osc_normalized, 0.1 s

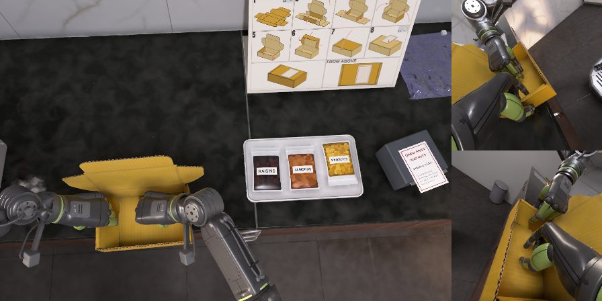R 543 7 872, 1 15 -99, 1 99 15, 11, tips 13 27 125, 15 62 125, 6 43 74, -10 40 66, -21 39 59. L 523 122 893, 0 0 -100, -16 99 0, 10, tips 16 -31 123, 16 -69 125, 6 -43 71, -10 -40 63, -21 -39 57. Base. Camera 404 -177 1842, 33 2 -94, 9 -100 1

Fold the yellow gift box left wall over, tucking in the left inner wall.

[-0.008, -0.005, -0.023, 0.000, 0.000, 0.000, 0.73, 0.002, 0.008, 0.000, 0.000, 0.000, 0.000, 0.000, 0.000, 0.000, 0.000, 0.000, 0.000, 0.000, 0.000, 0.000, -0.004, 0.002, 0.000, 0.000, 0.000, 0.000, 1.00, 0.000, 0.000, 0.000, 0.002, 0.009, 0.000, 0.000, 0.000, 0.000, 0.000, 0.000, 0.000, 0.000, 0.000, 0.000, 0.000, 0.000, 0.000]
